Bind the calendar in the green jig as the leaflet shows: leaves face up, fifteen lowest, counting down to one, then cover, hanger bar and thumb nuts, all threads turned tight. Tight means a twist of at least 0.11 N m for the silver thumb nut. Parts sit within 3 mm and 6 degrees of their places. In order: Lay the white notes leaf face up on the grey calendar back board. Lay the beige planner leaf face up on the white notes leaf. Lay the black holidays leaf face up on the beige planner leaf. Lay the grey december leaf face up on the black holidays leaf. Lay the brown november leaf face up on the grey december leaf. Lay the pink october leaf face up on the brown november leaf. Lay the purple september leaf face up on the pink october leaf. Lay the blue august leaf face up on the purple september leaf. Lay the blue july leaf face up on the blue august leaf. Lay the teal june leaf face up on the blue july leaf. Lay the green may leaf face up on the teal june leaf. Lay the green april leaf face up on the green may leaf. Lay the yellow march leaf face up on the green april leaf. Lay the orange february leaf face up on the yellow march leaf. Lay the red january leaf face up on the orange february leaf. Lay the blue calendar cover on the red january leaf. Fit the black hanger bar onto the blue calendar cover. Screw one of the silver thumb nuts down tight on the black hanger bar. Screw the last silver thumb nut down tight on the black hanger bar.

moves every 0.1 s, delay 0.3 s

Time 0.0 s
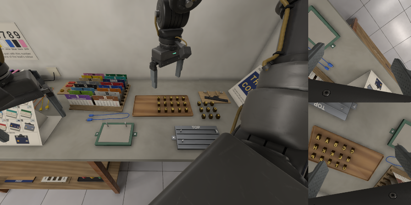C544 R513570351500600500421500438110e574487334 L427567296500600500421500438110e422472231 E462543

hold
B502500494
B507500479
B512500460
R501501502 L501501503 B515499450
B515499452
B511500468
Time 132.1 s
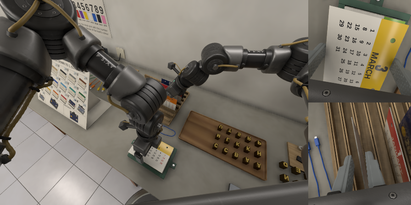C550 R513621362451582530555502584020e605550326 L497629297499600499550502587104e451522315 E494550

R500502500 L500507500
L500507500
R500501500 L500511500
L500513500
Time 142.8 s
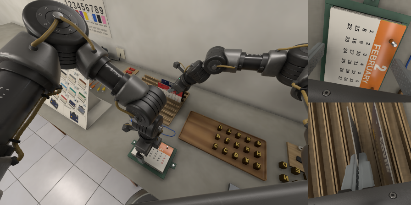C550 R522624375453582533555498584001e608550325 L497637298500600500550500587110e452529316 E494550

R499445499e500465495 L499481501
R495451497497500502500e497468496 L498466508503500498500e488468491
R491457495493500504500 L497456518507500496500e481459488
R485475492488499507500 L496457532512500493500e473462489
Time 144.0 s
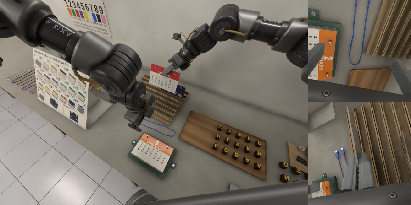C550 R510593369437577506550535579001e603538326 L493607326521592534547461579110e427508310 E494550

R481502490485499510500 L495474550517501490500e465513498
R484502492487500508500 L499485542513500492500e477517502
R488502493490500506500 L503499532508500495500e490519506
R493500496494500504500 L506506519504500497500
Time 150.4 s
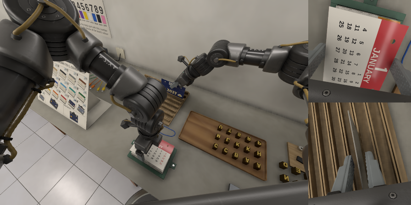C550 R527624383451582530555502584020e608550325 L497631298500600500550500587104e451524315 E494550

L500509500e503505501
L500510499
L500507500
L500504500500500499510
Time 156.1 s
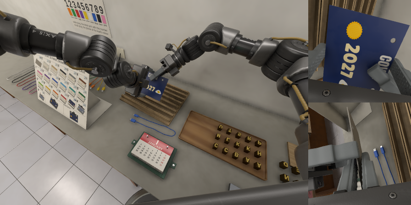C550 R498595362421559481538570561020e598550329 L495599361538570561536428559104e413520312 E494550

R505496501 L497504495
R513490503 L494512487
R523483505 L492519474496500502500e501501501
R530477507 L494522459491500506500e513492501
R533472509 L496521447486500509500e525483500
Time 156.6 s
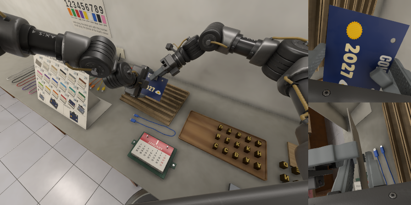C550 R500593363421559481538570561020e600549328 L494601359538569561536428559104e412521312 E494550

R526480505 L501515443484499510500e532480499
R516488503 L502513442483499511500e535479498
R506495501 L501512443483499511500e536481497
R501499501 L500512444483499510500e534485497
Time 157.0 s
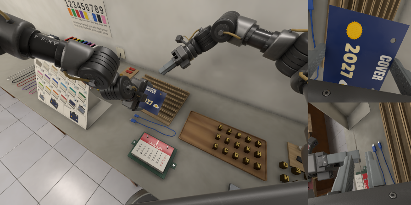C550 R511585365421559482538570561020e606543326 L492609341531581550541441569104e419517313 E494550

L500512443483499510500e534488497
L501511442482499510500e533492497
R500500499 L502511442482500511500e533495498
L501512443483500511500e532501499
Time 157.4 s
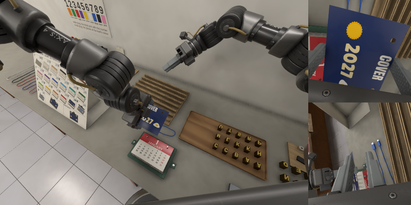C550 R513584366421559481538570561020e606542325 L492613319519593531547463580104e433511311 E494550

L501515443483500510500e532507501
L501518452486499508500
L501521467490499506500
L500520484495500503500
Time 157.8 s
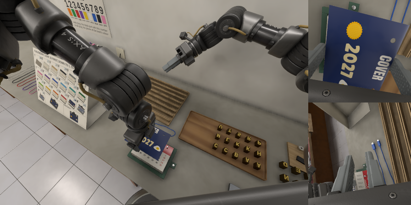C550 R513584366421559481538570561020e606542325 L493618298505599510550489586104e445511311 E494550

L499515494
L499508498499500500500
hold
L500501500
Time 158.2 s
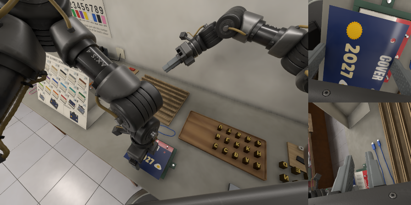C550 R513584366421559481538570561020e606542325 L493626289500600500550500587104e452518313 E494550

hold
hold
L504502509
L508504517
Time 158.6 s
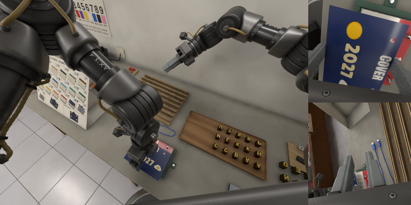C550 R513584366421559481538570561020e606542325 L493627289500600500550500587104e452519313 E494550

L510506522
L509507520
L507507514
L504507508501499499500
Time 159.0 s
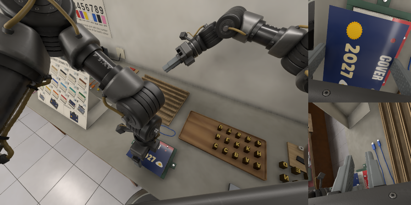C550 R513584366421559481538570561020e606542325 L495628294500600500550501587104e452520314 E494550

L501507502
L500507500
L500506500
L500506500
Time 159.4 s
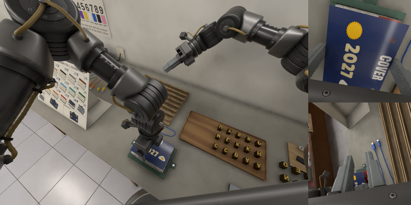C550 R513584366421559481538570561020e606542325 L497631298500600500549500587104e452523315 E494550

L500508500
L500510499
L500508500
L500504500500500500510
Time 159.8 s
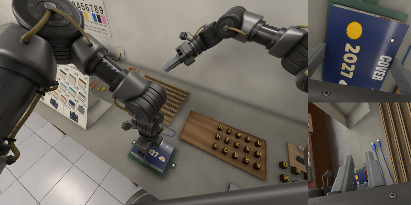C550 R513584366421559481538570561020e606542325 L497634298500600500549500587104e452526316 E494550

hold
hold
hold
L500498500
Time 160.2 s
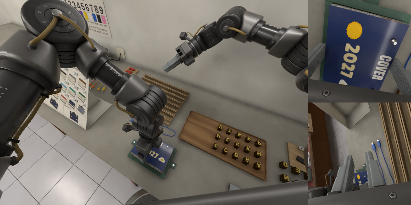C550 R513584366421559481538570561020e606542325 L497636298500600500549500587110e453528316 E494550

L500492500e501490497
L499482500
L499468499
L500458499
L500461500
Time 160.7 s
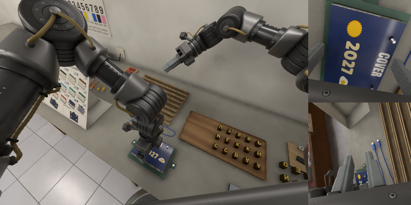C550 R513584366421559481538570561020e606542325 L497633298500600500549500587110e453524315 E494550

L500471500
L500485500
hold
L500499500
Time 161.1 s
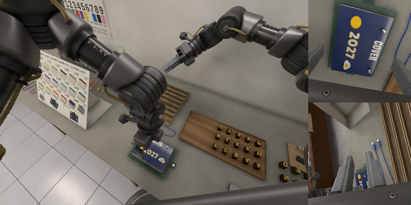C550 R513584366421559481538570561020e606542325 L497619298501600501549499587110e449513312 E494550

hold
hold
R500498500 L500499500
R500494500e500492500 L500494500e502492498
R500487500e500485500 L500487500e502485498
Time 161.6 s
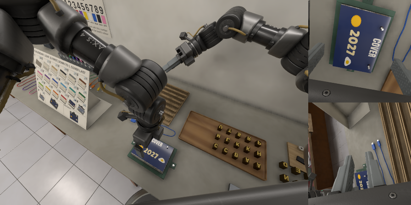C550 R513584366421559481538570561020e606542325 L497617298500600500549500587110e448512311 E494550

R500480499e500479500 L500480499e501479499
R500474499e500476500 L500475499e500476499
R499471499e500474500 L499472500e499473499
R499472500e500474500 L499472500e499473499
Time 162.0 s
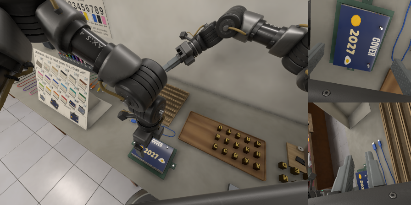C550 R513584366421559481538570561020e606540325 L497617298500600500549500587110e448510310 E494550

R500474500e500474500 L500473500e500475499
R500476500e500475500 L500475500e500476500
R500476500e500476500 L500476500e501476500
R500475500e500476500 L500476500e501476500
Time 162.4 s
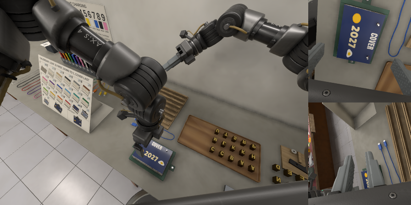C550 R513582366421559481538570561020e606540325 L497615298500600500549500587110e448509310 E494550

R500475500e500476500 L500476500e501476500
R500475500e500475500 L500475500e500476500
R500477500e500476500 L499476499e500476500
R500476500e500476500 L500476499e500476500
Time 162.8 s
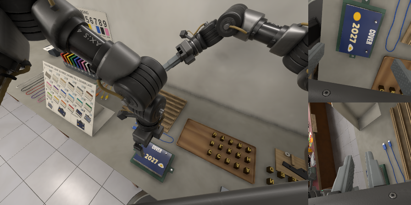C550 R513582366421559481538570561020e606540325 L497615298500600500549500587110e448509310 E494550

R500477499e500477500 L500477500e501477500
R500477499e500477500 L500477500e501478501
R500481500e500478500 L499481500e502480502
R500487500e500484500 L500487500e502486502
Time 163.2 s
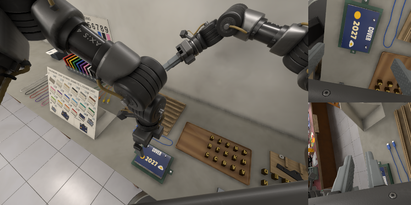C550 R513582366421559481538570561020e606540325 L497615298501600500549500587110e448509310 E494550

hold
hold
L500499500
hold
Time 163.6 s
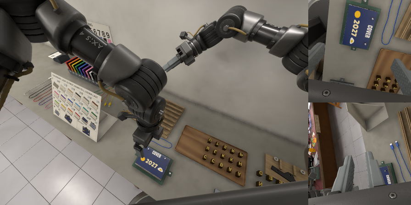C550 R513584366421559481538570561020e606542325 L497617298500600500549499587110e449512311 E494550

hold
hold
E492502
E468506
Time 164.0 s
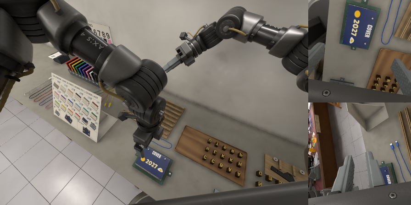C550 R513584366421559481538570561020e606542325 L497617298500600500549500587110e448511311 E494550

E434511
E403516
E384519
E386519
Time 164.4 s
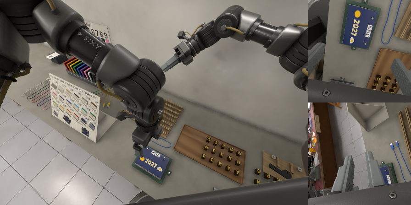C551 R505584366423559477534570563020e601542331 L493617297500600500544500590110e444511308 E490550

E406515
E441510
hold
hold
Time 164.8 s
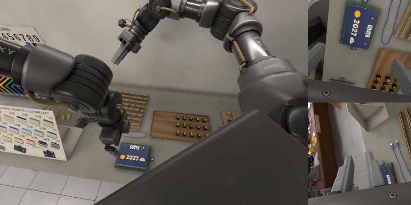C555 R444582355440559445503570572020e546540365 L464615288500600500500500600110e415509276 E465555

hold
hold
hold
hold
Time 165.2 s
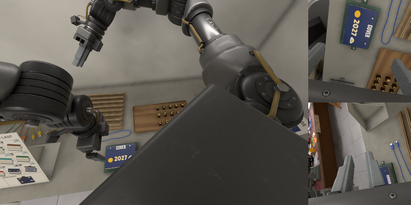C557 R426582346449559437492570571020e525539371 L456614282500600500486500599110e409509263 E456556

R508503501501500499534 L490498493
R518508502503500498500 L479495485
R534515505505500497500 L467492477
R546521506506499495500 L461490472
R554525508506499494500 L458490470e463488462
R555526509506499495500 L458489470
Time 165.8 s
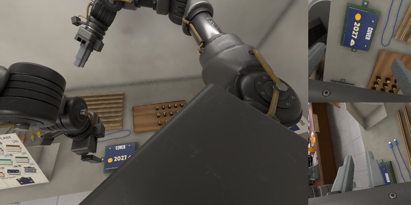C557 R430584346450561439493568573034e531540371 L450613279500600501485499599110e402507257 E456556

R555526509507500495500 L458490470
R556526509507500494500 L458490471499501501500
R555525509507499494500 L465492476
R554525508506499494500 L475494483
